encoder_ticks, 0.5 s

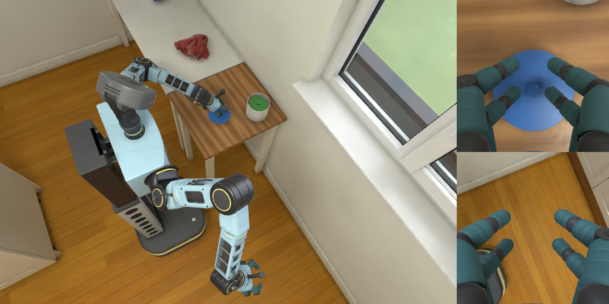R joints 143 24 102 126 95 55 135, 224 -585 959, 49 -18 -85, -34 -94 1, 45, tips 19 -31 131, 19 30 131, -19 31 131, -19 -31 131. L joints 34 54 -57 121 -151 74 -30, 486 196 852, 53 -1 -85, -1 -100 0, 28, tips 19 23 132, 19 -22 131, -19 -22 131, -19 22 131. Torso joints 700. Base. Camera 78 -566 2125, 23 37 -90, 89 -46 4
3676,2318,3207,3483,3127,2678,3585,45,19,-31,131,19,30,131,-19,31,131,-19,-31,131,2434,2658,1396,3425,328,2895,1710,28,19,23,132,19,-22,131,-19,-22,131,-19,22,131,700,0,0,2048

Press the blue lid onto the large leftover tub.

3676,2318,3206,3483,3127,2678,3585,45,19,-31,131,19,30,131,-19,30,131,-19,-31,131,2421,2648,1384,3402,306,2873,1713,29,19,23,132,19,-22,131,-19,-21,131,-19,22,131,700,0,0,2048
